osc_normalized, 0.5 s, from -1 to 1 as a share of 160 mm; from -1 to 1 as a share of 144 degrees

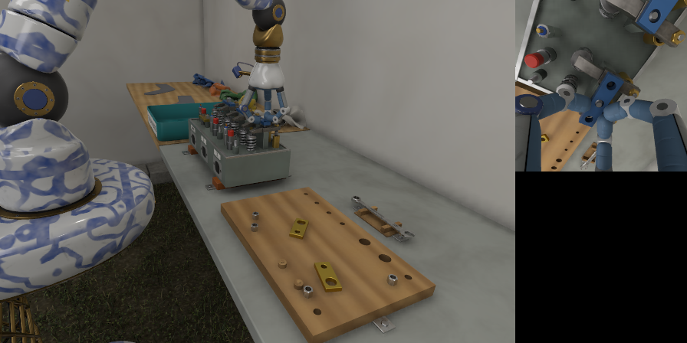R 529 125 137, 4 4 -100, 100 0 4, 13, tips 0 -21 132, 7 9 129, -7 9 128. Base. Camera 163 -577 354, 41 82 -41, 90 -43 4

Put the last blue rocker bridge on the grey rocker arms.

[-0.003, -0.003, -0.025, 0.000, 0.000, 0.000, 1.00, 0.000, -0.016, 0.011, 0.006, 0.012, 0.009, -0.003, 0.012, 0.006, 0.000, 0.000, 0.000]
